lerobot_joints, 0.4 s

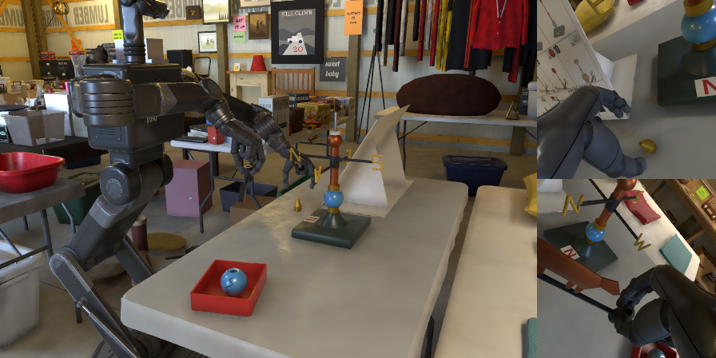R joints 94 45 -93 129 -125 78 -103, 414 -104 220, 1 -1 -100, 98 21 0, 13, tips 14 31 124, 23 58 125, 6 60 126, -10 43 56, -22 42 51. L joints 55 47 -70 117 27 -89 86, 463 202 94, 2 -3 -100, -93 -37 -1, 68, tips 15 -5 124, 23 -88 126, 7 -89 126, -10 -40 66, -22 -39 60. Torso joints 315. Base. Camera 869 -1121 510, -35 90 -27, 93 36 -1
{"right_j1.pos": 94.5, "right_j2.pos": 44.6, "right_j3.pos": -93.3, "right_j4.pos": 129.2, "right_j5.pos": -125.4, "right_j6.pos": 77.8, "right_j7.pos": -103.1, "right_grip.pos": 14, "right_thumb_x.pos": 14.2, "right_thumb_y.pos": 31.1, "right_thumb_z.pos": 123.9, "right_index_x.pos": 23.4, "right_index_y.pos": 58.1, "right_index_z.pos": 124.8, "right_middle_x.pos": 6.4, "right_middle_y.pos": 60.0, "right_middle_z.pos": 125.7, "right_ring_x.pos": -9.7, "right_ring_y.pos": 42.8, "right_ring_z.pos": 55.5, "right_little_x.pos": -22.0, "right_little_y.pos": 41.7, "right_little_z.pos": 50.8, "left_j1.pos": 54.6, "left_j2.pos": 46.9, "left_j3.pos": -70.2, "left_j4.pos": 117.1, "left_j5.pos": 27.0, "left_j6.pos": -89.2, "left_j7.pos": 86.5, "left_grip.pos": 71, "left_thumb_x.pos": 14.8, "left_thumb_y.pos": -5.0, "left_thumb_z.pos": 124.3, "left_index_x.pos": 23.3, "left_index_y.pos": -87.7, "left_index_z.pos": 125.6, "left_middle_x.pos": 6.5, "left_middle_y.pos": -88.8, "left_middle_z.pos": 125.8, "left_ring_x.pos": -10.2, "left_ring_y.pos": -40.4, "left_ring_z.pos": 65.7, "left_little_x.pos": -21.6, "left_little_y.pos": -39.0, "left_little_z.pos": 59.9, "t1.pos": 315.0, "forward.pos": 0.0, "left.pos": 0.0, "turn_left.pos": 0.0}

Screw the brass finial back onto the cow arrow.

{"right_j1.pos": 104.1, "right_j2.pos": 36.3, "right_j3.pos": -88.7, "right_j4.pos": 115.3, "right_j5.pos": -113.0, "right_j6.pos": 83.8, "right_j7.pos": -105.8, "right_grip.pos": 0, "right_thumb_x.pos": 16.1, "right_thumb_y.pos": 50.6, "right_thumb_z.pos": 117.0, "right_index_x.pos": 21.7, "right_index_y.pos": 48.9, "right_index_z.pos": 121.3, "right_middle_x.pos": 5.7, "right_middle_y.pos": 48.8, "right_middle_z.pos": 120.4, "right_ring_x.pos": -9.8, "right_ring_y.pos": 43.0, "right_ring_z.pos": 55.2, "right_little_x.pos": -21.6, "right_little_y.pos": 41.7, "right_little_z.pos": 50.9, "left_j1.pos": 51.7, "left_j2.pos": 47.0, "left_j3.pos": -72.2, "left_j4.pos": 115.2, "left_j5.pos": 24.2, "left_j6.pos": -86.0, "left_j7.pos": 85.5, "left_grip.pos": 71, "left_thumb_x.pos": 14.8, "left_thumb_y.pos": -4.8, "left_thumb_z.pos": 124.3, "left_index_x.pos": 23.2, "left_index_y.pos": -87.9, "left_index_z.pos": 125.6, "left_middle_x.pos": 6.5, "left_middle_y.pos": -88.9, "left_middle_z.pos": 125.8, "left_ring_x.pos": -10.2, "left_ring_y.pos": -40.4, "left_ring_z.pos": 64.9, "left_little_x.pos": -20.9, "left_little_y.pos": -38.7, "left_little_z.pos": 59.8, "t1.pos": 314.5, "forward.pos": -0.1, "left.pos": -0.1, "turn_left.pos": 0.0}
